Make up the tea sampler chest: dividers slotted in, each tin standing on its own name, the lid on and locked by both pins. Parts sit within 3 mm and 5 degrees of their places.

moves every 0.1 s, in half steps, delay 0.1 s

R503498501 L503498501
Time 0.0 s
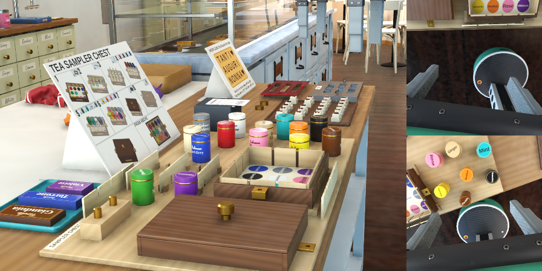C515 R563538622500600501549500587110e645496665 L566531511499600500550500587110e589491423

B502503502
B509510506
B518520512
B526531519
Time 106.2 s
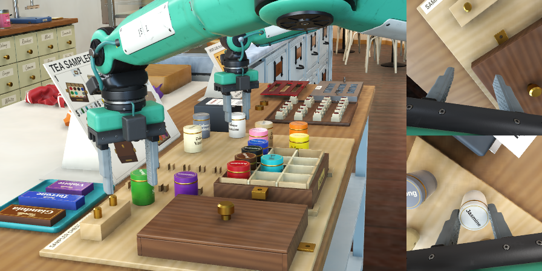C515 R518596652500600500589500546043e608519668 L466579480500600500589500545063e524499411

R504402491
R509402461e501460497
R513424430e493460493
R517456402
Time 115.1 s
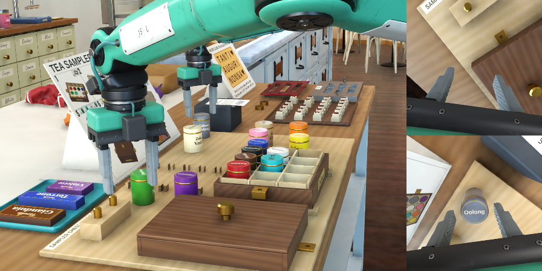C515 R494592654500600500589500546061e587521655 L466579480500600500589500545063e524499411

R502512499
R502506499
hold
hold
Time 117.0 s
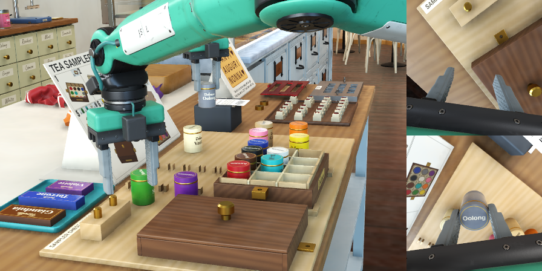C515 R500573643499600501589500546043e593510658 L466579480500600500589500545063e524499410

R554500393
R555498392
R555498395
R554500393
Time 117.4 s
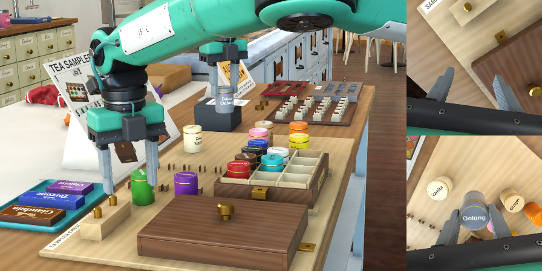C515 R511573621499600501589500546043e596508660 L466579480500600500589500545063e524499411

R554500393e483488487
R554500393500500500500
R556500394
R555500392
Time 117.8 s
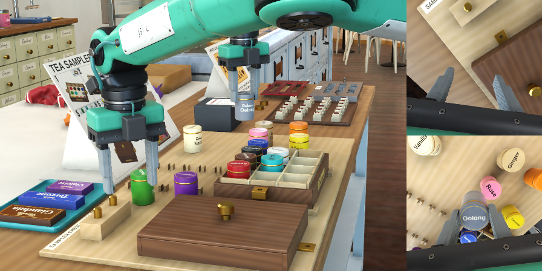C515 R522573600499600501589500546043e594505658 L466579480500600500589500545063e524499411

R553498396
R552502399
R548504406e459492464
R536510430
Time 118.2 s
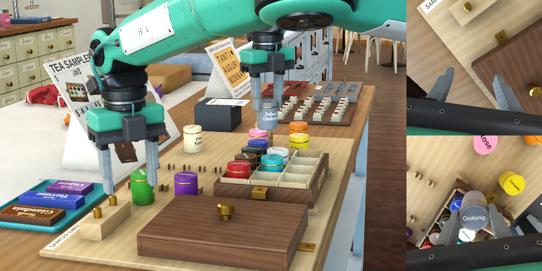C515 R533573578499600501589500546043e587504653 L466579480500600500589500545063e524499411

R523514457
R513516480
R506510494
hold
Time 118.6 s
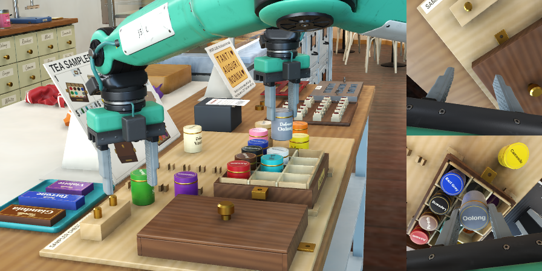C515 R538576568500600501589500546043e582504648 L466580479500600500589500545063e524499411

R503500501
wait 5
R502498503
hold
hold
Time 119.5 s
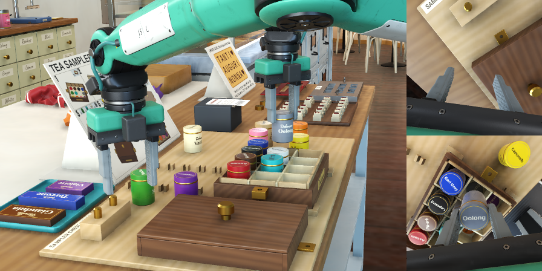C515 R538577568500600500589500546043e582504648 L466579479500600500589500545063e524499411

hold
R503514501
R504534500
R503558501
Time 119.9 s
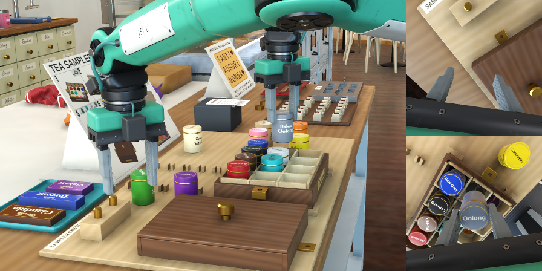C515 R538578568500600500589500546043e582505649 L466579479500600500589500545063e524499411

R503568501
R503560501
R503540501
R501522502
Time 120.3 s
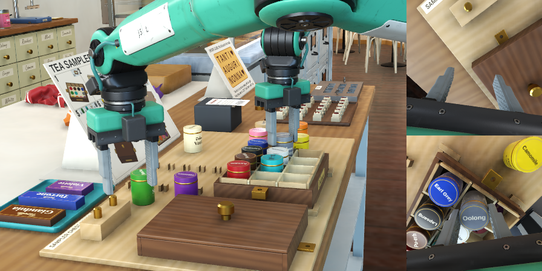C515 R538590568500600500589500546043e580512648 L465580480500600500589500545063e524499411

R503512501
hold
R503500501500500500512
hold
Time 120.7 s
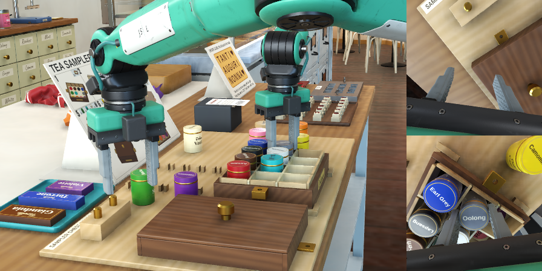C515 R538594568500600500589500546043e579514648 L466579480499600500589500545063e524499411

hold
hold
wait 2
R503484501e499486498 L502498518
R503466505 L502500537
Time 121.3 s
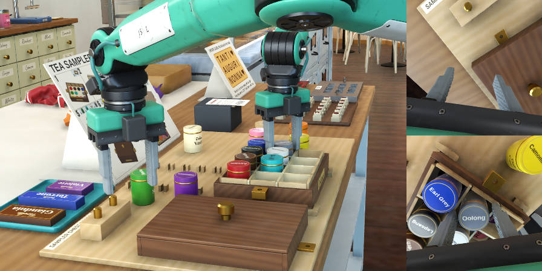C515 R538594568500600500589500546055e579514648 L466579479500600500589500545063e524499411

R511446521 L501502570
R520442544 L502504593
R531454572 L501502610
R539478593500500500503 L501504615e469504597
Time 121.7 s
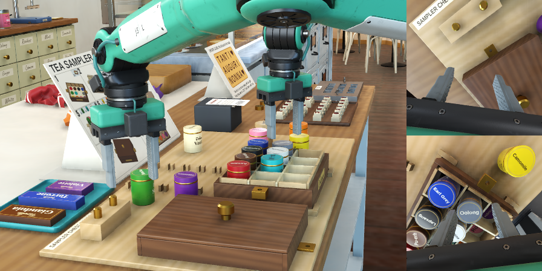C515 R540585572499600500589500546055e584509652 L465580492500600500589500545063e519499420

R545492602e596502563 L501504615e472504602
R546494603e603502558 L502502612e475510603
R546490603e606502552 L501504608e479514603
R545494602e606510545 L502506600e485516597
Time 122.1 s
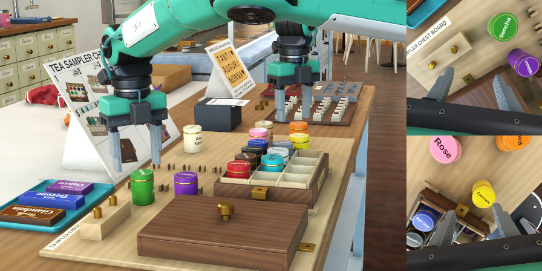C515 R548581592499600500589501546058e604508665 L465581516500600500589500545063e513499440

R543492603e607510539 L499508578
R544494600499500498503e603510530 L501506551
R542494594 L500506526
R539492584 L502504511
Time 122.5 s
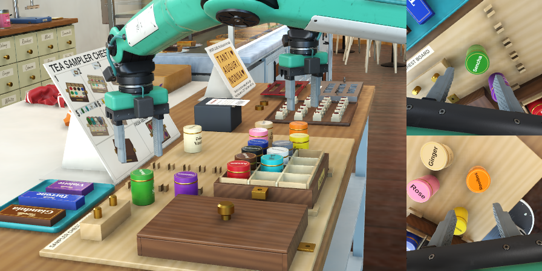C515 R557580614499600499589501546061e627510674 L465583533500600500589500545063e511502456

R528492563 L501502502
R517496539
R508498521
R505498508
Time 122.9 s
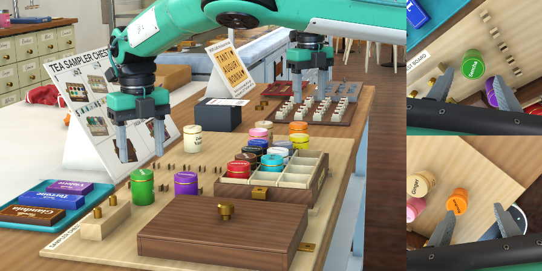C515 R563579628500600499589501546061e642513676 L465584535499600500589501545063e511503458

R504498502 L501498497
hold
hold
hold
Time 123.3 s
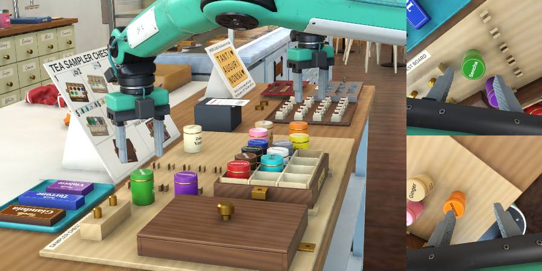C515 R563580630500600499589500546061e644513676 L465584535499600500589501545063e511503458

hold
hold
R499496494 L500498496
hold
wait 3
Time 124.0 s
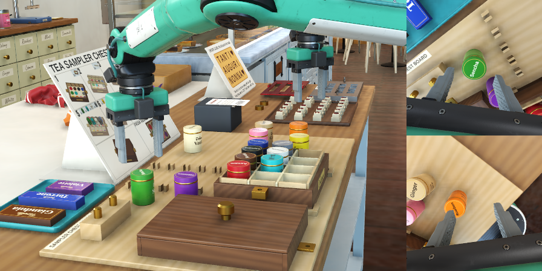C515 R563579629500600499589500546061e643513676 L464584535499600500589500545063e511503457

L503510498
L503522498498502501497
L501536497
L499542498
L501538497
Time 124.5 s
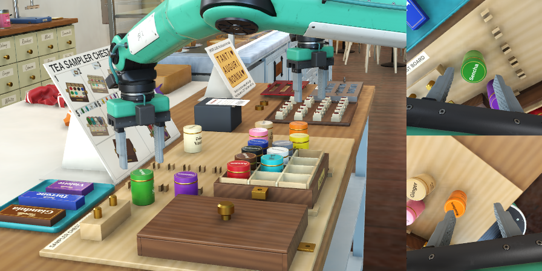C515 R563579629500600499589500546061e643513676 L464588535499600499590501544063e511505458

L502524499
L502514496
L502506496
hold
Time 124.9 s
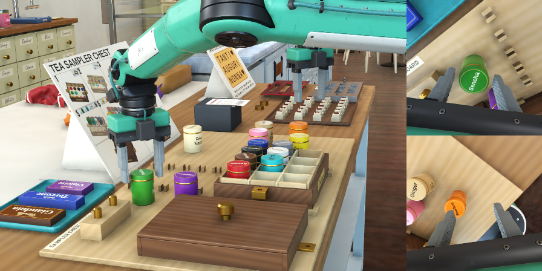C515 R563579629500600499589500546061e643513676 L464595535499600499590501544060e510509459

hold
L502498499500500500475
hold
hold
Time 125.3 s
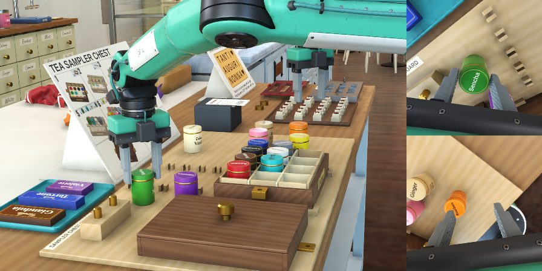C515 R563579629500600499589500546061e643513676 L464595535499600499590501544044e510509459

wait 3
L501482497
L501462497e503480501
L503430498e505464497
L512408497e508452490
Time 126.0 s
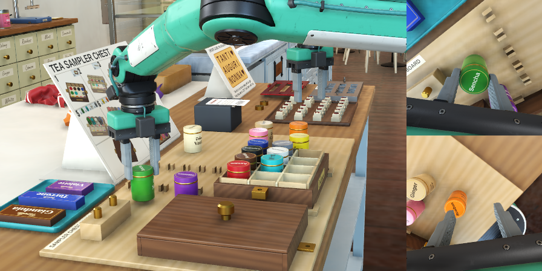C515 R563579629500600499589500546061e643513676 L464591535499600499590501544043e511507459

L539406494e511446476
L570426491e512450466
L597460489e513458464
L610484488e511468465
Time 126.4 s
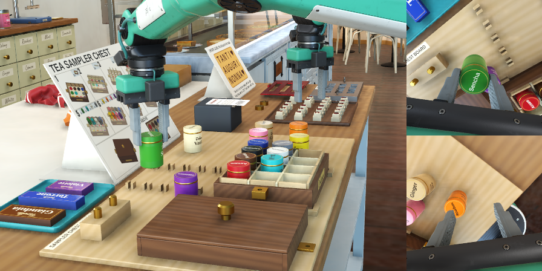C515 R563579629500600499589500546061e643513676 L472574534498600500590502544043e513496453

L617498488e511474469
L616498489e510478475
L616498486e509480480
L615498487e509480487
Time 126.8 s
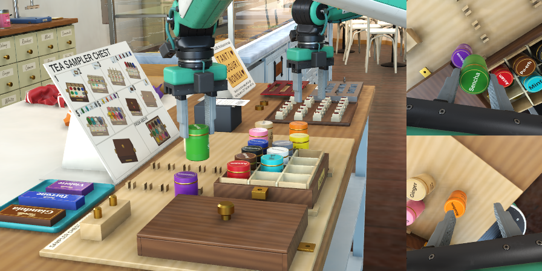C515 R563579629500600499589500546061e643513676 L495573532498600499590502544043e516489446

L613500488e508482495
L604504489e506484499
L579506491e502492503
L552510493e499498506
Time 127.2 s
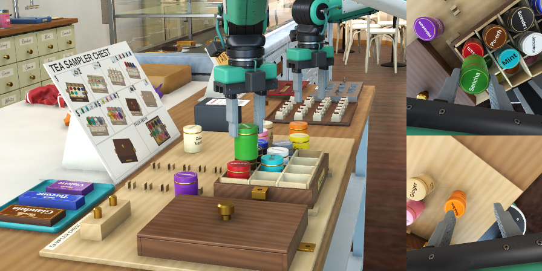C515 R563579629500600499589500546061e643513676 L517573530498600500590502544043e518484444

L526512496
L512510497
hold
hold
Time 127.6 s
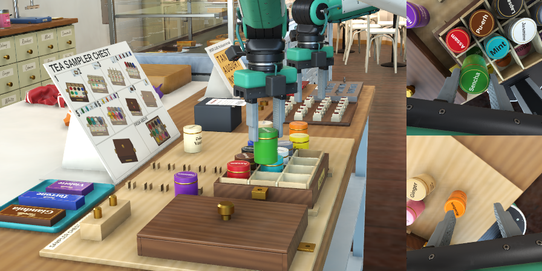C515 R563579629500600499589500546061e643513676 L524575530499600499590501544043e518484445

hold
L501514497500498500500
L500534496
L501556497
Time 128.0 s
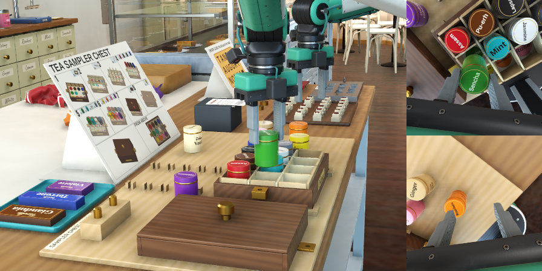C515 R563579629500600499589500546061e643513676 L524577530499600499589501545043e517484445

L502568499e486534523
L502560499
L501540497
L501522497
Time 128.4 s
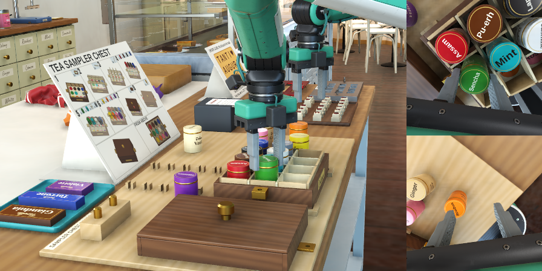C515 R563579629500600499589500546061e643513676 L524590530499600499589501545043e515491448

L503512498
hold
L501498497501500502512
hold
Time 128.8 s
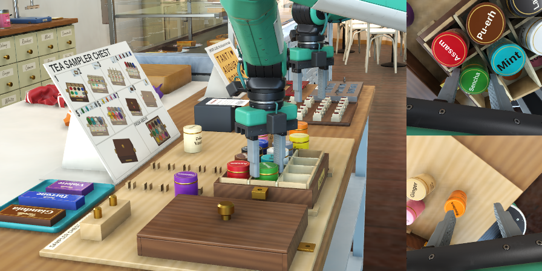C515 R563579629500600499589500546061e643513676 L524592530499600499589502545043e514493449

hold
hold
L502500499
hold
hold
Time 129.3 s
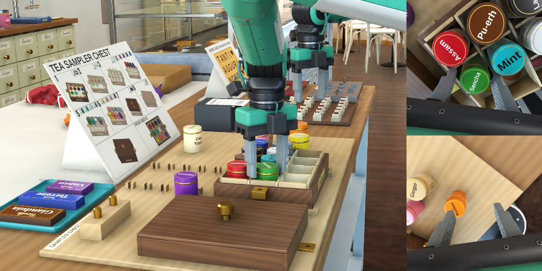C515 R563579629500600499589500546061e643513676 L524592530498600500589502545055e514493449

hold
L501480497
L496462498
L468450499
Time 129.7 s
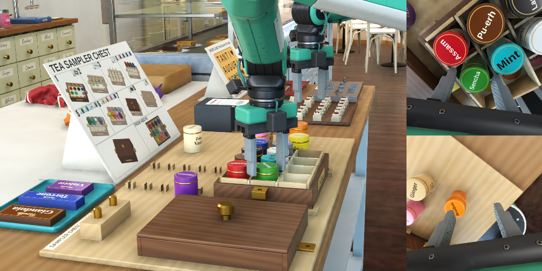C515 R563579629500600499589500546061e643513676 L524590530498600500589502545055e514492449

L436452495500500500504e506488480
L405468496e502500485
L389488496500500500503e496516493
L385502497e491528501
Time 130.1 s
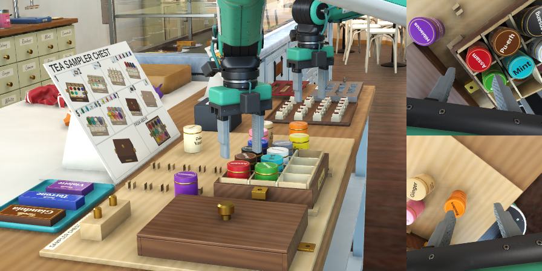C515 R563579629500600499589500546061e643513676 L509582529498600500589502545062e516489444

L391502495502500499500e492526505
L415504496
L441506497
L468506499
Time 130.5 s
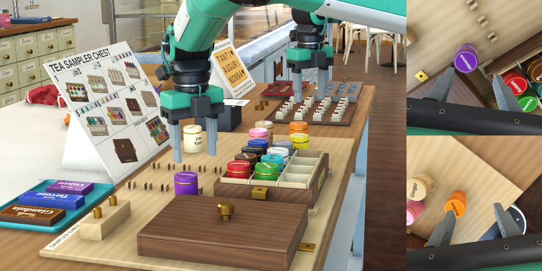C515 R563579629500600500589500546061e643513676 L489583529500600500589500545062e514494445

L486506497
L496502498
hold
hold
L502510499
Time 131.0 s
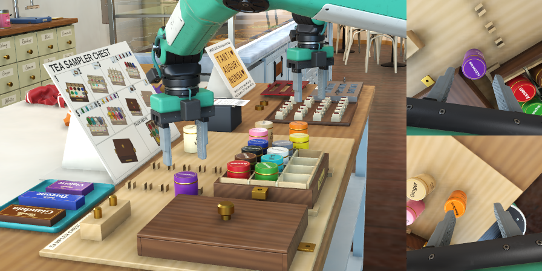C515 R563579629500600499589500546061e643513676 L486584529499600500589501545062e513496445

L502522499
L501536497498502501500
L501544497
L502538499e495516515
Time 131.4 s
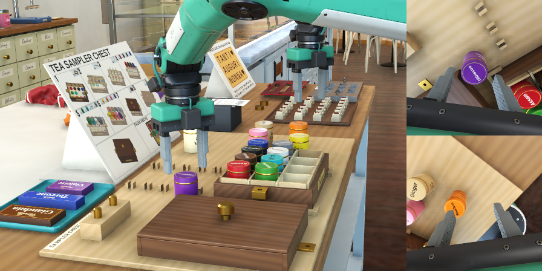C515 R563579629500600499589500546061e643513676 L486590529499600499590501544062e513499446

L502524499e496514512
L502510499e497510507
L502506496e498508504
L501502497
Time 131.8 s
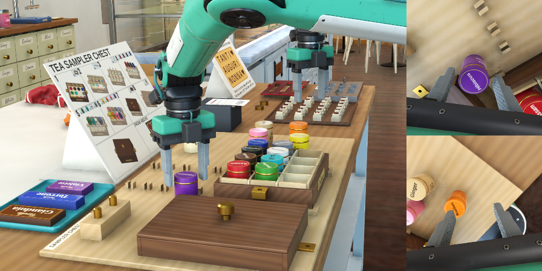C515 R563579629500600499589500546061e643513676 L486595529499600499590501544062e512501448

hold
hold
L502498499500500500474
hold
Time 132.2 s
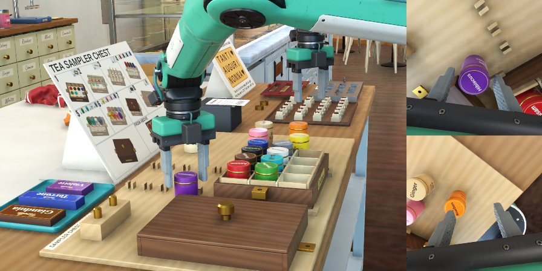C515 R563579629500600499589500546061e643513676 L486595529499600499590501544062e512501448

hold
L501498497
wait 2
L501482497500500500490
L502460499
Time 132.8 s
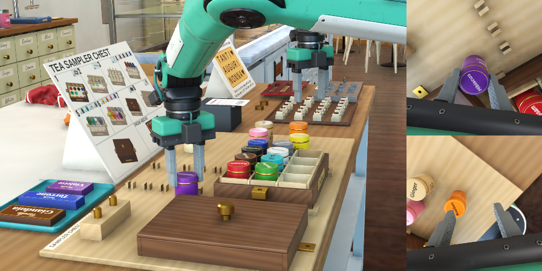C515 R563579629500600499589500546061e643513676 L485595529499600499590501544043e512501448

L504426500
L511406503e513454490
L534408517e514448503
L563428533e512454519
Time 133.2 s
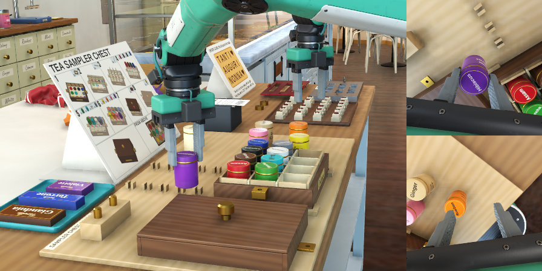C515 R563579629500600499589500546061e643513676 L486582529499600499590501544043e514495446

L588458546e507468531
L598484552e505476542
L604498553
L604498553
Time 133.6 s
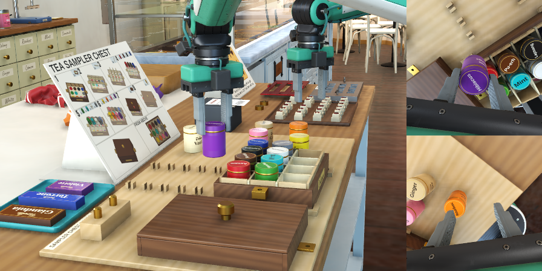C515 R563579629500600499589500546061e643513676 L502573538498600499590502544043e516487451

L604496553
L604498553e508484566
L603498551e511484571
L603498551e513488574
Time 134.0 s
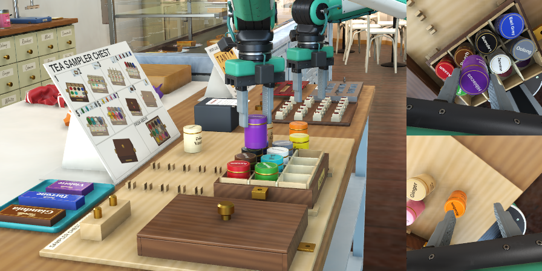C515 R563579629500600499589500546061e643513676 L524573550498600499590502544043e517483464

L600500551e516492575
L591502547502498499500e517496572
L569506535e514500557
L544510522e508504540
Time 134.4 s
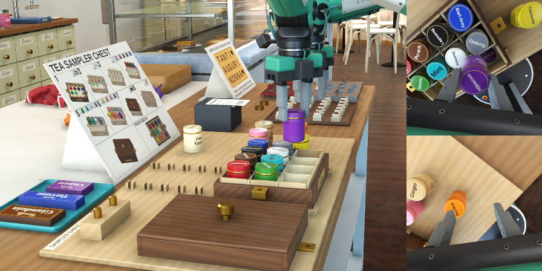C515 R563579629500600499589500546061e643513676 L544573561498600499589502545043e521481480

L522510510
L510506501
L503504498
hold
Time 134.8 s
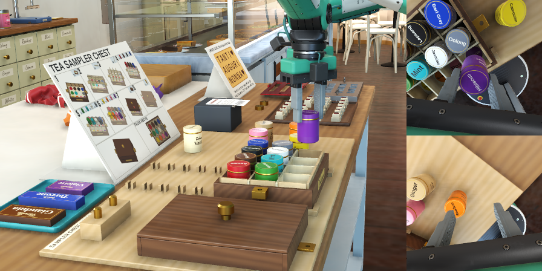C515 R563579629500600499589500546061e643513676 L550575564499600500589501545043e522481485

hold
hold
L501514497
L498532497500502500500
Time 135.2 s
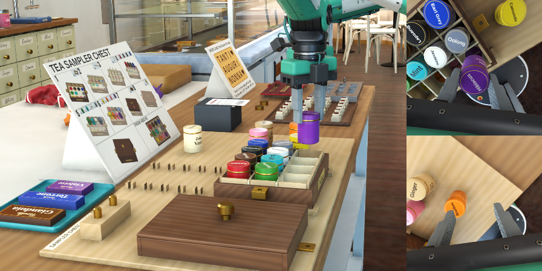C515 R563579629500600499589500546061e643513676 L550576564499600500589501545043e522481485

L499556498
L501568497e494536525
L502560496501500502500
L501540497
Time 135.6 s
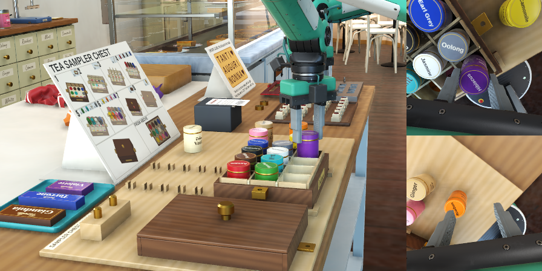C515 R563579629500600499589500546061e643513676 L550588564499600499590501544043e520487488

L502522496
L501510497
hold
L502500499500500500512
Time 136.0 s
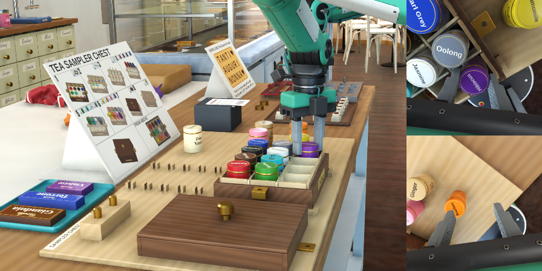C515 R563579629500600499589500546061e643513676 L549593564498600500590502544043e520490490

hold
hold
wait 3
R497500483 L501480497
R490502466 L499462494500498500500
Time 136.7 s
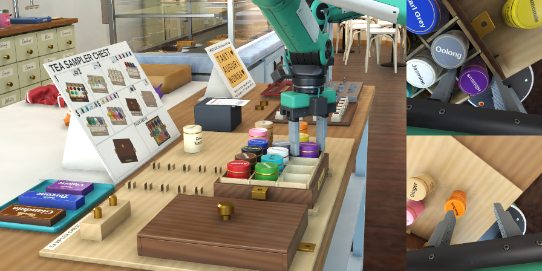C515 R563579629500600499589500546061e643513676 L550593564498600500590502544055e520490491

R481504436 L485448472500494500500
R473504415 L472448444500490500500e495464435
R468506400e399484478 L456464419500482500500e490470412
R466506396e393484472 L448484402500478500500e489480399
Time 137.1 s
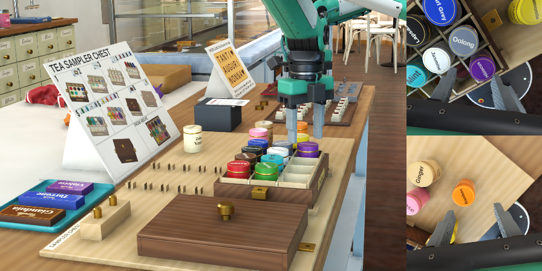C515 R560581618500600500589500546061e632511675 L547584559498600500588502548055e520484482

R469510401e397490468 L445494397500476500500e489490391
R473512411 L445494397500476500500e495494390
R480514434 L445496397500476500500e501498388
R488512458501500502500 L445496397500476500500e505500388
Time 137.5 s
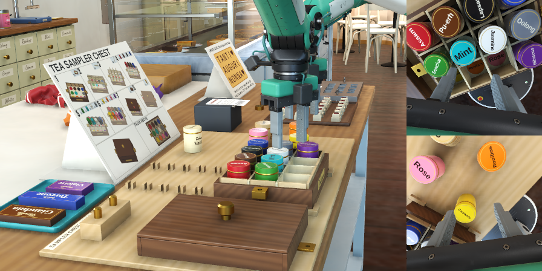C515 R553583598500600500589500546061e611509668 L535581539498600500579501562055e518481460

R494510480 L445494397500476500500e512504391
R499506491 L445494397498476501500e513522381
L445496397498476501500e516540379
L443496397500474500500e522550377
